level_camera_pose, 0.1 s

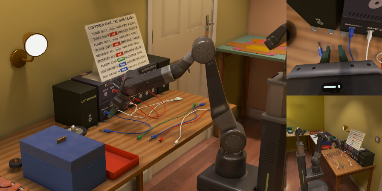R -159 869 2032, -46 87 19, 38 0 92, 23. Base. Camera 1738, 0 35 94, 100 1 0
R460717758454587519538500592023 B500500500

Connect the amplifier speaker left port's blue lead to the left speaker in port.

R461719747452587512524500597023
